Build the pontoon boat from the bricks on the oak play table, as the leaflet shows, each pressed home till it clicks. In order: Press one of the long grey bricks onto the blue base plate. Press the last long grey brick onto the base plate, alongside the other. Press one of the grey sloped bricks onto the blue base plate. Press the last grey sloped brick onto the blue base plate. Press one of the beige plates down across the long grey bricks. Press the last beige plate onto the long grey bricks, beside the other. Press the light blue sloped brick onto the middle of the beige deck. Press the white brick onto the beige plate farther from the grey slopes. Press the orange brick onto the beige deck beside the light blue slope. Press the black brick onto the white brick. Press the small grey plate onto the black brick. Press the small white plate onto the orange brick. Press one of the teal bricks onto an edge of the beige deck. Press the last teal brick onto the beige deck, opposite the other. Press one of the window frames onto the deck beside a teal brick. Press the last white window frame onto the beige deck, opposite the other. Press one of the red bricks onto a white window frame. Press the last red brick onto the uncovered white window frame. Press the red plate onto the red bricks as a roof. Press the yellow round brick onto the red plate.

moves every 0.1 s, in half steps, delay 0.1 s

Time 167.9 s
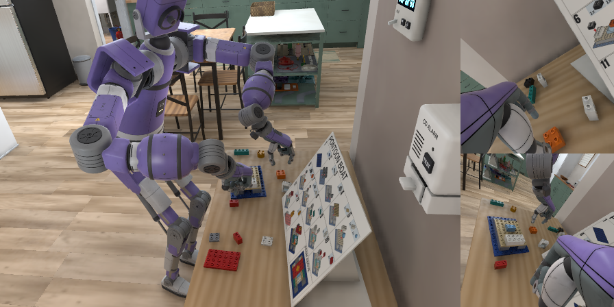C532 R494655448495600505568500573000t521544580i517548624m506543574r490540566e410596424 L536672512500600500400500497028t515483625i515423626m506457574r490460566e524592579

hold
hold
L500512500
L500526500
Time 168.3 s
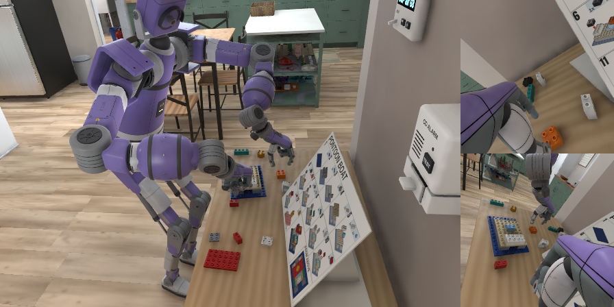C532 R494655448495600505568500573000t521544580i517548624m506543574r490540566e410596424 L536673512500600500400500497028t515483625i515423626m506457574r490460566e524593579

L499536499
L497540500499500499500
L500534500e495516490
L500526500
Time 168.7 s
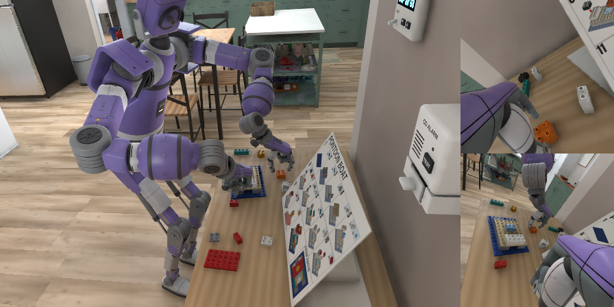C532 R494655448495600505568500573000t521544580i517548624m506543574r490540566e410597424 L536681512500600500400500497028t515483625i515423626m506457574r490460566e523598577

L501512499
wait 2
Lt500496500i500503500
Lt500494500i500505500
Lt500494500i500506500
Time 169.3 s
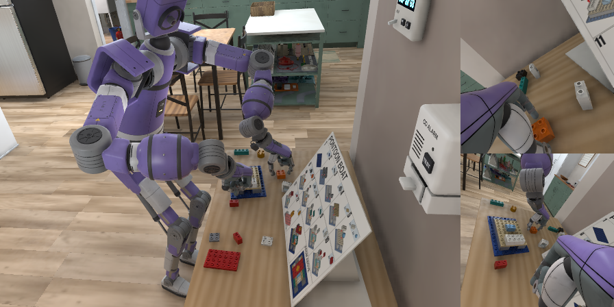C532 R494655448495600505568500573000t521544580i517548624m506543574r490540566e410597424 L536683512500600499400500497026t515482625i515424626m506457574r490460566e523598577

Lt500494500i500506500
Lt500494500i500506500
Lt500494500i500506500
Lt500498499i500502499
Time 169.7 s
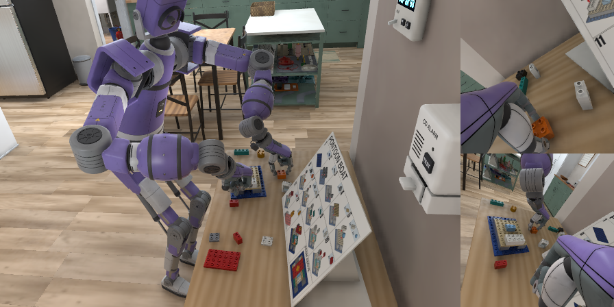C532 R494655448495600505568500573000t521544580i517548624m506543574r490540566e410597424 L536683512500600499400500497016t515475625i515431626m506457574r490460566e523598577

Lt501492498i501508498m500500499r500500499
Lt501486496i502514496m500500497r500500497
Lt502482495i503518495
Lm500500497r500500497
Lm500500497r500500497
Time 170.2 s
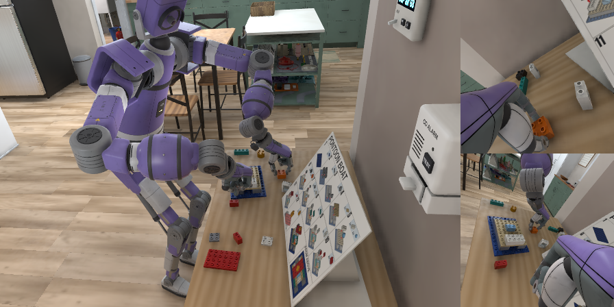C532 R494655448495600505568500573000t521544580i517548624m506543574r490540566e410597424 L536683512500600499400500497014t515473624i516432625m506457571r490460563e523598577

Lt501483495m500500497
Lm500500497r500500497
hold
L500498500m500500497r500499497
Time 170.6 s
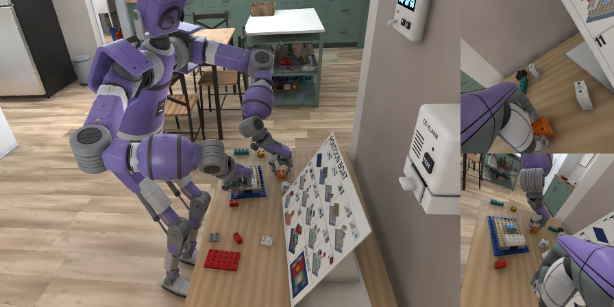C532 R494655448495600505568500573000t521544580i517548624m506543574r490540566e410597424 L536683512500600499400500497013t515473624i516432625m506456567r490460559e523598577

L500480500
L496460499t502483495m500500497r500499498
L477438498500498500500
L453426498497494500500e507462498
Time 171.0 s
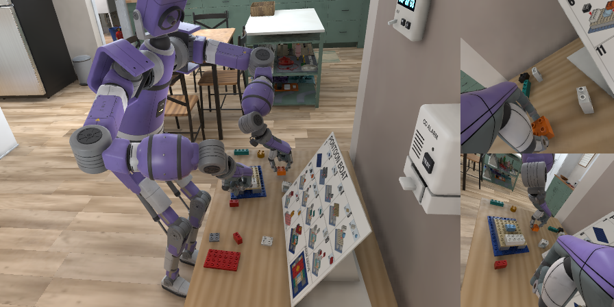C532 R494655448495600505568500573000t521544580i517548624m506543574r490540566e410597424 L533673512500600499400500495013t515473624i516432625m506456563r490458556e524595578

L431426498m500498499r500498499
L415440500500496500500
L401468507503498500500e494500468
L396496510504500498500e490514458
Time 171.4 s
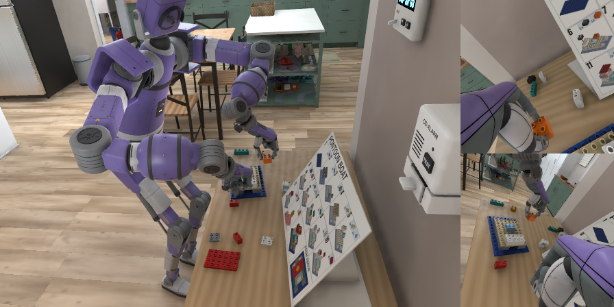C532 R494655448495600505568500573000t521544580i517548624m506543574r490540566e410597424 L517663512501600498400501493014t515473624i516432625m506455562r490456555e524590575

L407522512506502500500e486530460
L430536511504504501500e483538468
L462540506e488532481
L486536503e491526492
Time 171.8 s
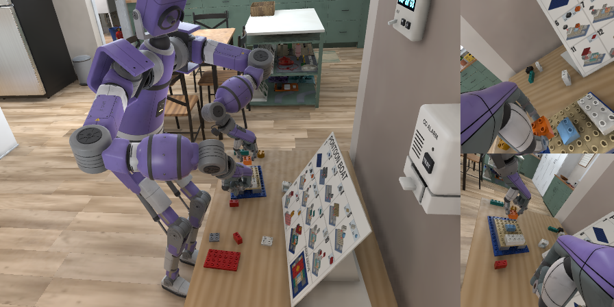C532 R494655448495600505568500573000t521544580i517548624m506543574r490540566e410597424 L502669515501600500400501495014t515473624i516432625m506454562r490456555e521597568

L497522500e497512497
L500508500
hold
hold
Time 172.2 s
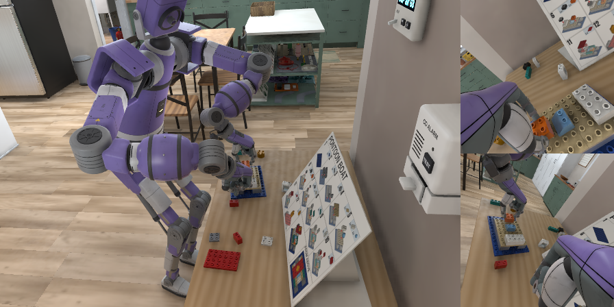C532 R494655448495600505568500573000t521544580i517548624m506543574r490540566e410597424 L502672515501600501400501495014t515473624i516432625m506454563r490456555e521598568

hold
L501504496500498500500
L501508493
L500510494501498499500
L499508499
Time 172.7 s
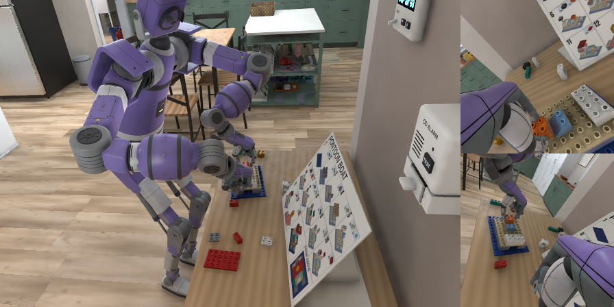C532 R494655448495600505568500573000t521544580i517548624m506543574r490540566e410597424 L502673514501600501400501494014t515473624i516432625m506454563r490456555e520599567

L499506499
L500508500
L500510500
L500514500
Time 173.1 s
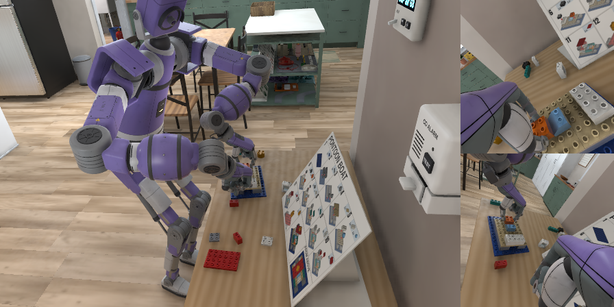C532 R494655448495600505568500573000t521544580i517548624m506543574r490540566e410597424 L502674514502600501400502494014t515473624i516432625m506454563r490456555e520600566

L500518500
L500520500t503483495
L499518501
hold
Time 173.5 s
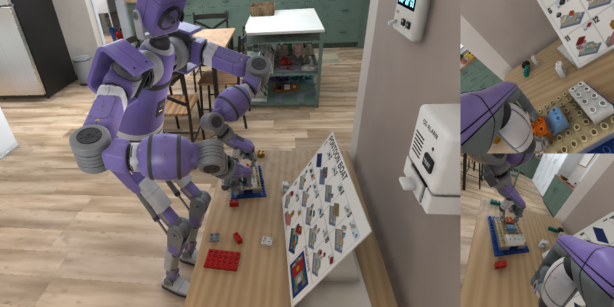C532 R494655449495600505568500573000t521544580i517548624m506543574r490540566e410597424 L502676514502600501400502494014t515473624i516432625m506454563r490456555e519601566

Lt502483496
hold
L501514501
L501508501
L499500501t501487497i501513497
Lt500495499i500504499
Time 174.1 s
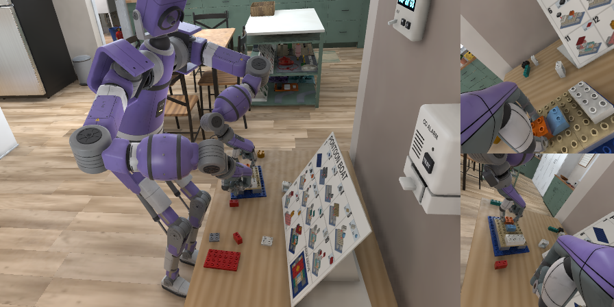C532 R494655448495600505568500573000t521544580i517548624m506543574r490540566e410597424 L502675514502600501400502494015t514473624i516432625m506454563r490456555e519601566

L500502500t500501500i500499500
hold
Lt500501500i500498500
Lt500502500i500498500
Lt500506500i500495500m500501502r500501502
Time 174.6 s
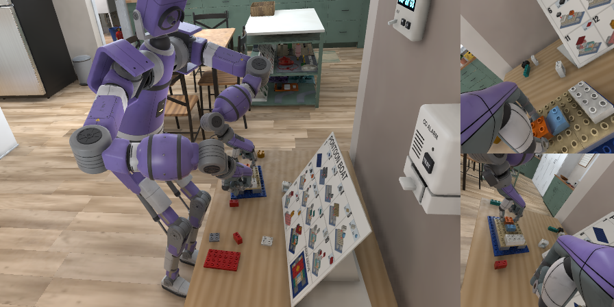C532 R494655448495600505568500573000t521544580i517548624m506543574r490540566e410597424 L502675514502600501400502494019t514476624i515429625m506454563r490456555e519601566

Lt500506500i500496500m500502506r500501505
Lt501504500m500502507r500501505
Lm500501507r500501505
Lm500500505r500501505
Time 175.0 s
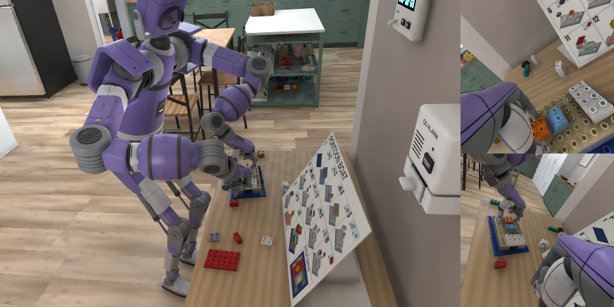C532 R494655448495600505568500573000t521544580i517548624m506543574r490540566e410597424 L502675514502600501400502494025t515481624i515425625m506457570r490458561e519601566

Lt500501500m500500504r500502504
Lr500501503
hold
hold
L500482500
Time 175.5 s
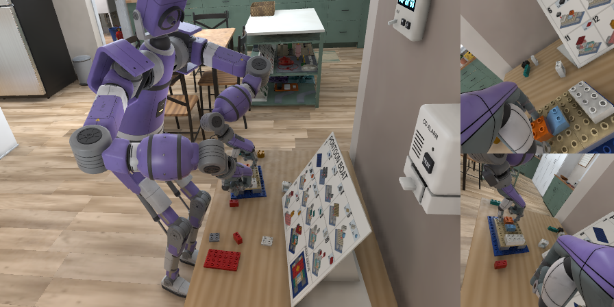C532 R494655448495600505568500573000t521544580i517548624m506543574r490540566e410597424 L502675514502600501400502494025t515482624i515425625m506457574r490460566e519601566

L504464501500502500500t500502500i500498500e509470502
L528452499500506500500
L555452496500510500500
L579458494501514501500
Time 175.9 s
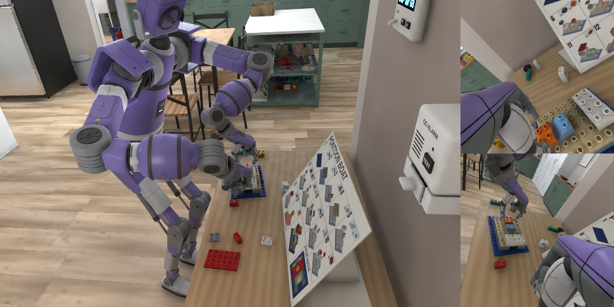C532 R494655448495600505568500573000t521544580i517548624m506543574r490540566e410596424 L506668514502600501400502497028t515483624i515423625m506457574r490459566e522593570

L593468494501518501500e517450549
L600476495501520501500e513454548
L606478494501520499500e510462548
L605484496500520500500e506474541
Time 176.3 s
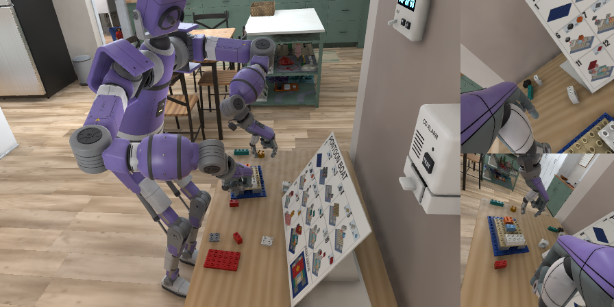C532 R494655448495600505568500573000t521544580i517548624m506543574r490540566e410596424 L526661512501600502401501510028t515483624i515423625m506457574r490459566e525584580

L607488496500520500500e504480534
L606494497500518500500e502488527
L605500496500518500500e501496517
L600502497500518500500e500500508
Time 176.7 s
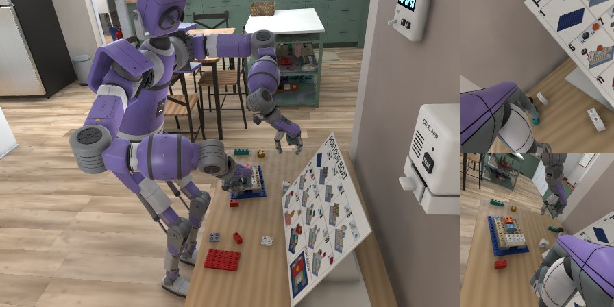C532 R494655448495600505568500573000t521544580i517548624m506543574r490540566e410596424 L548659511501600503403500524028t515483624i515423625m506457574r490459566e526581586

L598508500500518500500e500506506
L595514506499518499500e500512503
L590518509497516500500
L580522514497514500500
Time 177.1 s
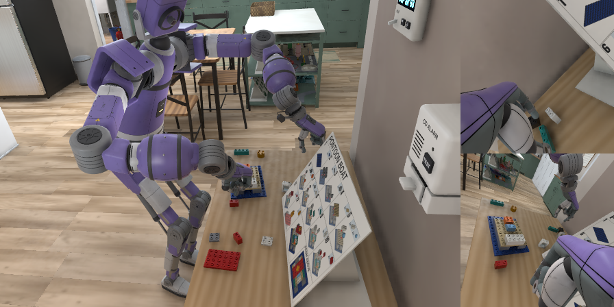C532 R494655448495600505568500573000t521544580i517548624m506543574r490540566e410596424 L569661511502600503407500537028t515483624i515423625m506457574r490459566e526583586

L571526517497512500500
L563528517497510500500
L554528518496510502500
L546526515496508502500
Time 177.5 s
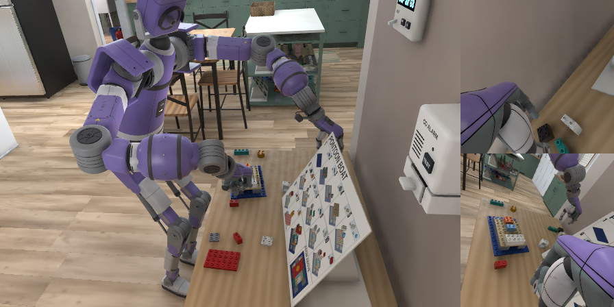C532 R494655448495600505568500573000t521544580i517548624m506543574r490540566e410597424 L585667515500600501411500546028t515483624i515423625m506457574r490459566e525589584

L539524514497506500500
L526526507
L513526504500502500500
L504516501
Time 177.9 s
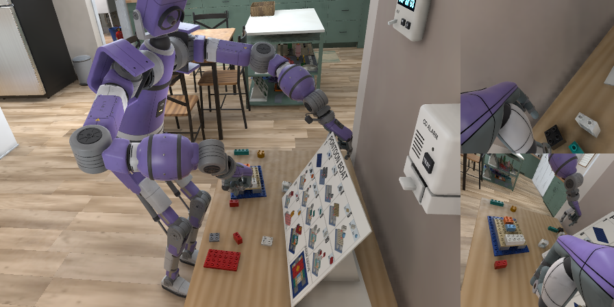C532 R494655448495600505568500573000t521544580i517548624m506543574r490540566e410597424 L591671517500600500412500548028t515483624i515423625m506457574r490459566e524594581

L501506501
hold
hold
L500512500
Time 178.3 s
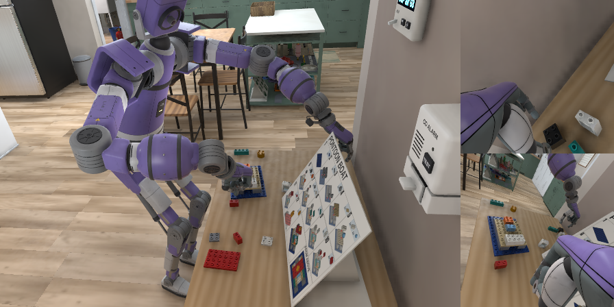C532 R494655448495600505568500573000t521544580i517548624m506543574r490540566e410597424 L591673517500600500412500548028t515483624i515423625m506457574r490459566e524595581

L500526500
L500538500
L501540499e491522478
L500534500e491518481
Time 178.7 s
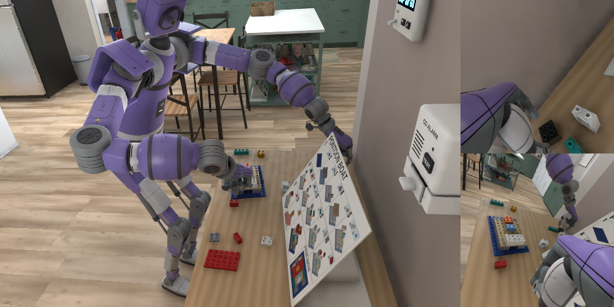C532 R494655448495600505568500573000t521544580i517548624m506543574r490540566e410597424 L591680517499600500412500548028t515483624i515423625m506457574r490459566e523599577

L499524499
L500514500
hold
hold
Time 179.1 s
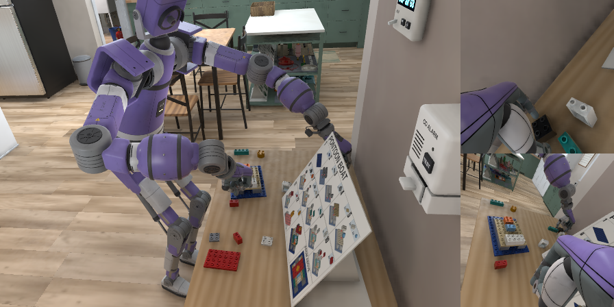C532 R494655448495600505568500573000t521544580i517548624m506543574r490540566e410596424 L591683517500600500412500548028t515483624i515423625m506457574r490459566e521602575

Lt500497500i500502500
Lt500495500i500504500
Lt500495500i500504500
Lt500496500i500504500
Lt500496500i500504500
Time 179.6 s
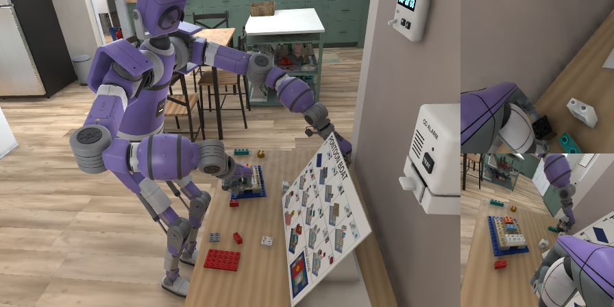C532 R494655448495600505568500573000t521544580i517548624m506543574r490540566e410596424 L591683517500600500412500548020t515478624i515428625m506457574r490459566e521602575

Li500504500
Lt500497500i500504500
Lt500496500i500504500
Lt500501500i499500500
Lt500495499i500506499m500500499r500500499
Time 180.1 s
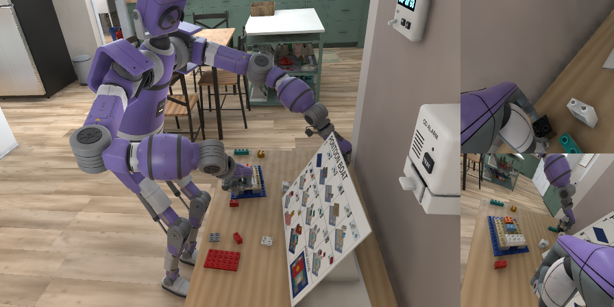C532 R494655448495600505568500573000t521544580i517548624m506543574r490540566e410596424 L591683517500600500412500548016t515476624i515431626m506457574r490459566e522602575

Lt501488497i502512497m500500497r500500497
Lt501483495i502517495m500500497
Lt501484496m500500497r500500497
Lt501483496i502516495m500500497r500500497
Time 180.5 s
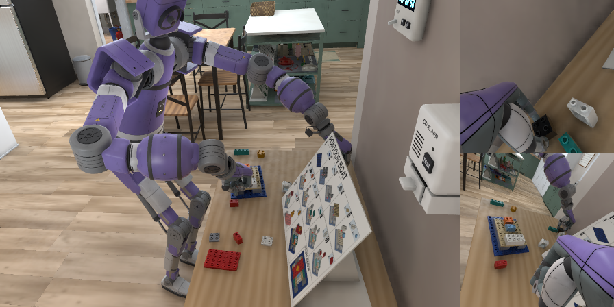C532 R494655448495600505568500573000t521544580i517548624m506543574r490540566e410596424 L591683517500600500412500548014t515474624i515433625m506457571r490459563e522602575

Lm500500497
Lm500500497r500500497
Lm500500497
L500498500m500500497r500499497
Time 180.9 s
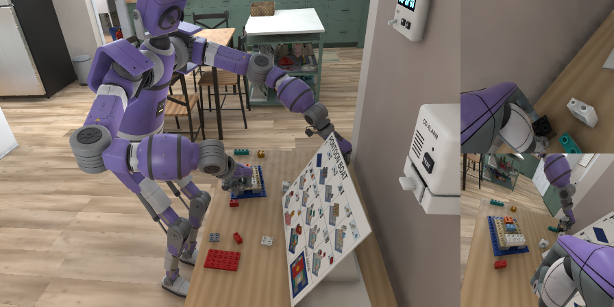C532 R494655448495600505568500573000t521544580i517548624m506543574r490540566e410596424 L591683517500600500412500548014t515474624i515433625m507457567r490459559e521602575

L500480500
L500460500m500499498r500499498
L490446499
L476442500500498500500
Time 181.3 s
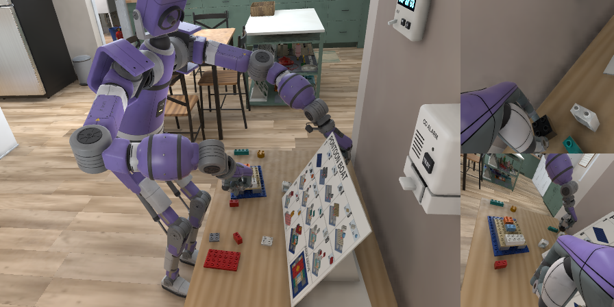C532 R494655448495600505568500573000t521544580i517548624m506543574r490540566e410596424 L590676517500600500412500548014t515474624i515433625m507456564r490458556e524596580

L462448497499496501500m500499499r499499499
L450454495499494501500
L442462492499494501500e507458531
L433466487500492500500
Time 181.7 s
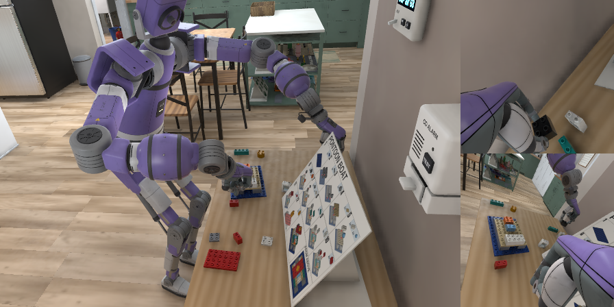C532 R494655448495600505568500573000t521544580i517548624m506543574r490540566e410596424 L581666516500600499411501545015t515474624i515433625m506455563r489457556e526586588

L424474479501488501500
L418482473504484501500
L412490465506482500500
L403494457506480500500e498492458
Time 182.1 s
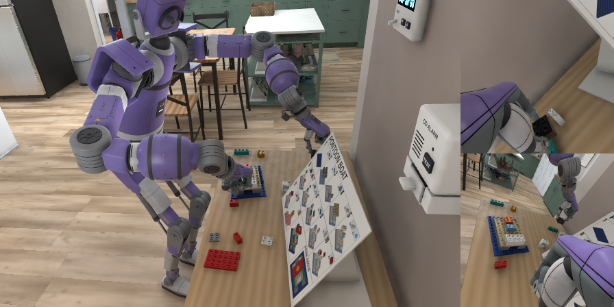C532 R494655448495600505568500573000t521544580i517548624m506543574r490540566e410597424 L563661511501600501406501535015t515474624i515433625m506455563r489457555e526583588

L399498456506480500500e496496445
L396498456506478500500e493502437
L394500456503478500500e490508431
L392500455501480501500e486512430
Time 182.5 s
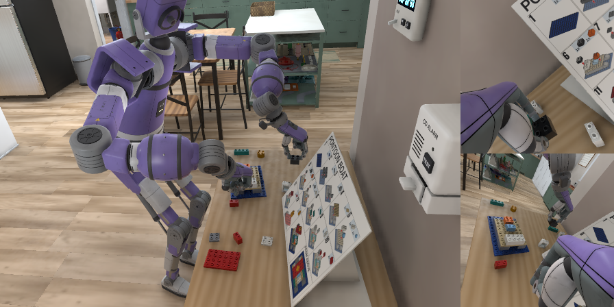C532 R494655448495600505568500573000t521544580i517548624m506543574r490540566e410597424 L542661502501600503402501520015t515474624i515433625m506455563r489457556e525583575

L392502455499480501500e482516429
L396502459499480501500e477518430
L394504459496482502500e472522428
L397504462496482502500e467524429
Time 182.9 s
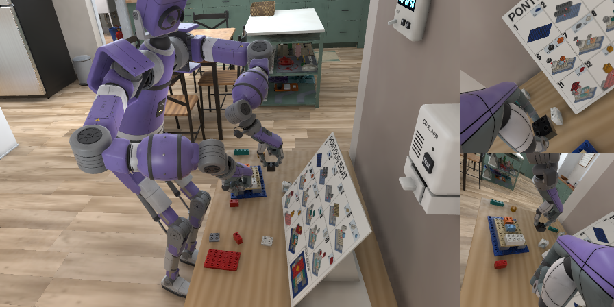C532 R494655448495600505568500573000t521544580i517548624m506543574r490540566e410596424 L516661492500600500400500504015t515474624i515433625m506455563r489457555e520587560

L407510465497484500500e465536438
L425518472497488500500e467556456
L455526483e477560481
L487530496500498500500e486550498
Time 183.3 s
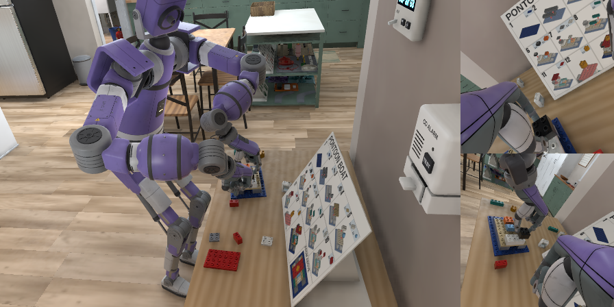C532 R494655448495600505568500573000t521544580i517548624m506543574r490540566e410597424 L504664487500600499400500497015t515474624i515433625m506455563r489457555e513597551

L500520500e493530505
hold
L500502500
hold
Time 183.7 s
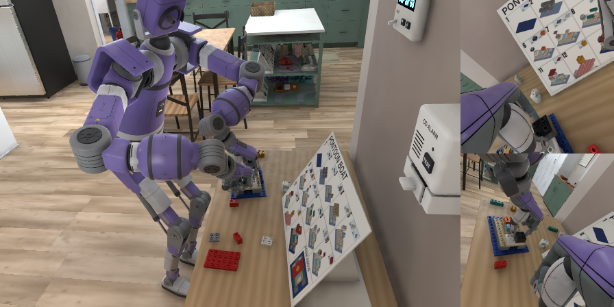C532 R494655448495600505568500573000t521544580i517548624m506543574r490540566e410596424 L503667487500600499400500497015t515474624i515433625m506455563r489457555e512601551

hold
L500504500499498501500
L500508500e497518506
L500508500e496524507
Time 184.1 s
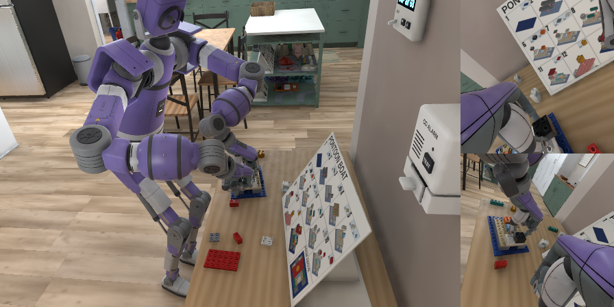C532 R494655448495600505568500573000t521544580i517548624m506543574r490540566e410597424 L503668487500600499400500496015t515474624i515433625m506455563r489457555e512603552

L500508500e496522507
L500506500e495518506
L500508500e495518506
L500510500e495518506
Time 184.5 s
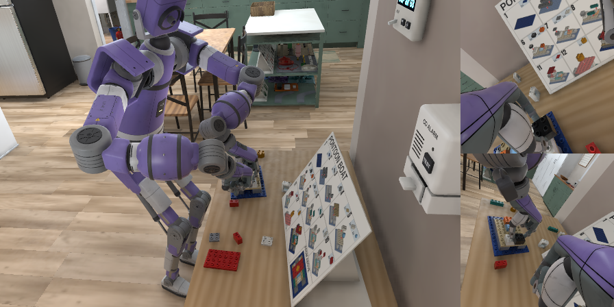C532 R494655448495600505568500573000t521544580i517548624m506543574r490540566e410596424 L503670487500600498400500496015t515474624i515433625m506455563r489457555e511607553

L500512500e495518506
L500512500e496514504
L500512500
L500512500
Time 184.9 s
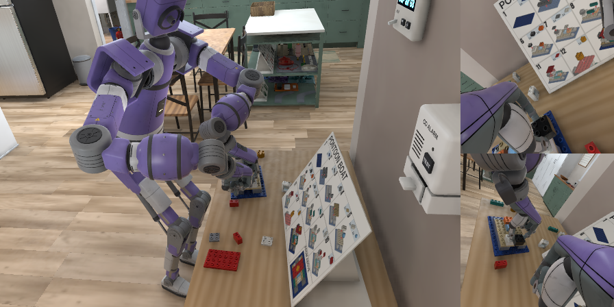C532 R494655449495600505568500573000t521544580i517548624m506543574r490540566e410596424 L503670487500600498400500496015t514474624i515433625m506455563r489457555e510609554

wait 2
L499506501
L499502501501500501500t502487497i502512497
L500502500t500496499i500504499
Lt500501500i499500500
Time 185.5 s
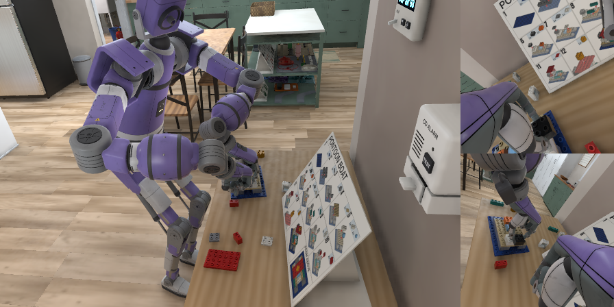C532 R494655448495600505568500573000t521544580i517548624m506543574r490540566e410596424 L503670487499600499400499496015t515474624i515433625m506455563r489457555e511609554

Lt500501500i500499500
Lt500502500i500499500
Lt500502500i500498500
L500500500t500506500i500495500m500501502r500501502
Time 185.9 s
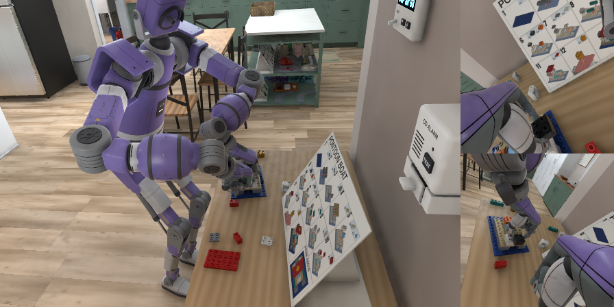C532 R494655448495600505568500573000t521544580i517548624m506543574r490540566e410596424 L503671487499600499400499496019t514477624i515430625m506455563r489457555e510609554

Li500494500m500501505r500501505
Li500496500m500502507r501503506
Lt501501500m500501507r501502506
Lm500500506r500501505
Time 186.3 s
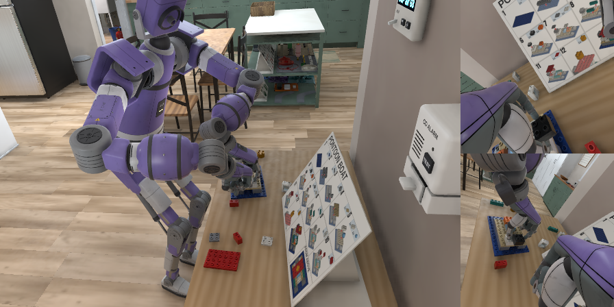C532 R494655448495600505568500573000t521544580i517548624m506543574r490540566e410596424 L503671487499600499400499496025t514482624i515425625m506457570r490460562e510609554

hold
Lr500500502
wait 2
Rt500501502i500503501
Rt499499516i498517504
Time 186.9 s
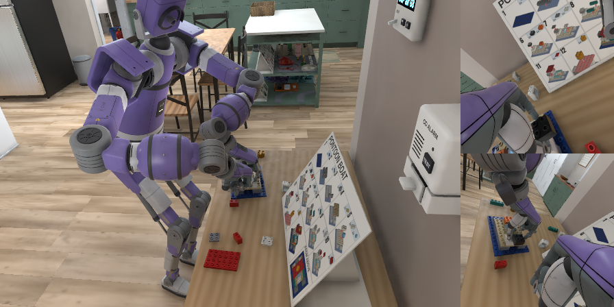C532 R494655448495600505568500573000t521544581i517549624m506543574r490540566e410596424 L503671487499600499400499496026t515482624i515425625m507457574r490460566e510609554

Rt497482537i497537504
Rt495454540i498545500
Rt496450524i500538495
Rt498465505
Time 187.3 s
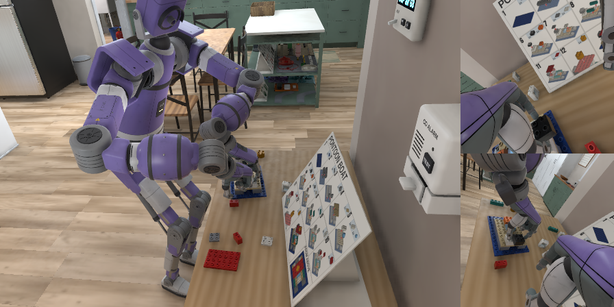C532 R494655448495600505568500573057t516498625i515598626m506543574r490540566e410596424 L503671487499600499400499496026t515482624i515425625m507457574r490460566e510609554

Rt499484498
Rt499493498
hold
hold
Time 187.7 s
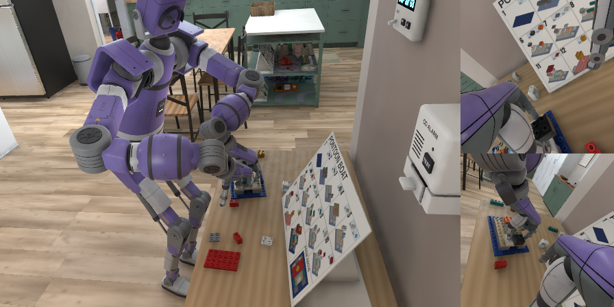C532 R494655448495600505568500573069t515488623i515601625m506543574r490540566e410596424 L503671487499600499400499496026t515482624i515425625m507457574r490460566e510609554

hold
hold
hold
hold
hold
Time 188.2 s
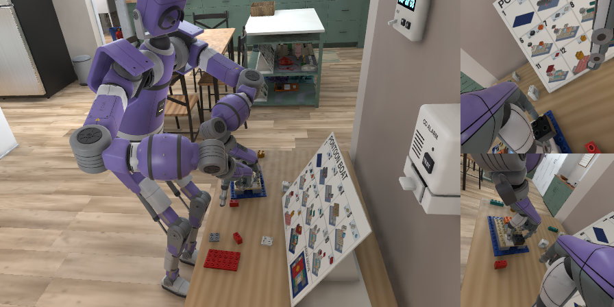C532 R494655448495600505568500573069t515488623i515601625m506543574r490540566e410596424 L503671487499600499400499496026t515482624i515425625m507457574r490460566e510609554

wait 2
R500502500500502500500t500502501i500501500 L500496500
R499508507497514497500t500512501i500495500 L500482500
R495516514496526496500t501516501i500489500 L504464501
R485522511496534496500t501513498i500489497 L530452506499502501500
R477526501496536496500t500510493i500489490 L561452510497504500500
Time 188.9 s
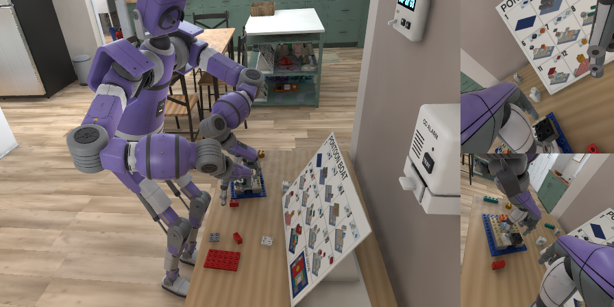C532 R494657450497600503577500564051t515501624i515592625m506543574r490540566e405595424 L504665487499600499400499496026t515482624i515425625m507457574r490460566e513606555

R470528494496534496500t500511485i501488483 L587462515497506500500e537456545
R466530490497534497500t500510485i501490486 L600470519497508500500
R465528484499532499500t501510490i501491493 L606474521497508500500
R468526481499530499500t501511496i501490499 L604478523497510500500
